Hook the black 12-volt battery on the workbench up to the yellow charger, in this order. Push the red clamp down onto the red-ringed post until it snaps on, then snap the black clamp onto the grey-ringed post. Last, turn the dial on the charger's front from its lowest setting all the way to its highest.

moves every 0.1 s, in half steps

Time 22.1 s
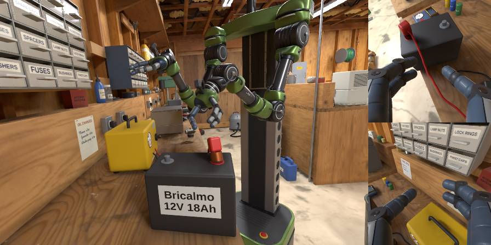C512 R451481433431527433429488569042t500470645i512529646m488529647e516529523 L510529385483559421412526539040t500529645i512472647m488472647e598535462

L475440434464424527500
L475446438466426528500
L478456445465430530500
R504498502 L484470456467440526500
L489484468469450522500
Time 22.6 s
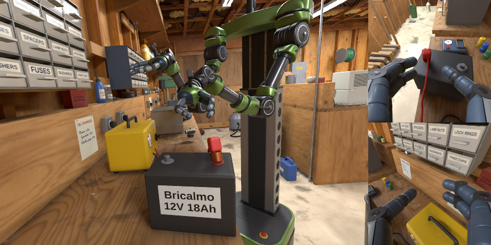C512 R451481433431527433429488569042t500470645i512529646m488529647e516529523 L506519373517540410402511486040t500529645i512472647m488472647e585529460

L495494478476464517500
L500500487481478511500
L503502495490488506500
hold
hold
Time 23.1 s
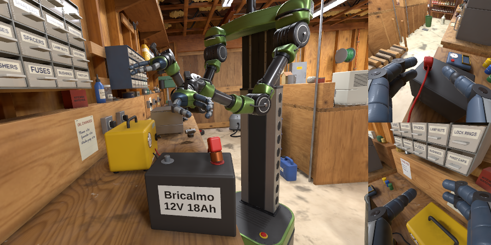C512 R451481433431527433429488569042t500470645i512529646m488529647e516529523 L506518370530532410405501469040t500529645i512472647m488472647e581526460

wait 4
R504498500 L503498499
L505498498
hold
hold
hold
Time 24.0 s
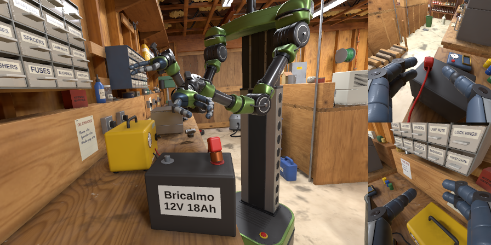C512 R451481433431527433429488569042t500470645i512529646m488529647e516529523 L506518369530532410405501469040t500529645i512472647m488472647e581526460

hold
L505508489
L510518476501498503500
L520536452
L525548432502498505500
L529556423504498506500
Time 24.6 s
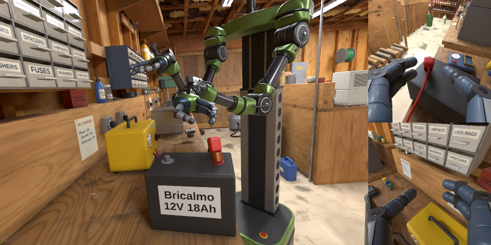C512 R451481433431527433429488569042t500470645i512529646m488529647e516529523 L508523363530532410405500468040t500529645i512472647m488472647e582526458

L529556423504498506500
L526548435
L521540448t500496500i500504500m500504500
R504498502 L516528463t500495500i500505500m500505500
L512518477i500505500m500505500
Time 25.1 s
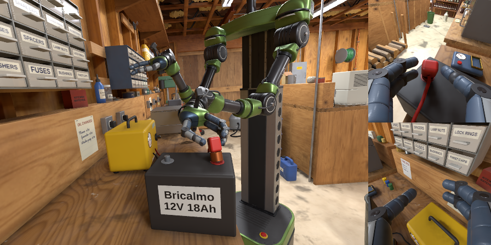C512 R451481433431527433429488569042t500470645i512529646m488529647e516529523 L512533351531535411406498467035t500526645i512474647m488475647e584525453

Lt500495500i500505500m500505500
Lt500495500i500505500m500505500
L503500499t500495500i500505500m500505500
Lt500501500i500505500m500500499
Lt500494498i500504498m500505498
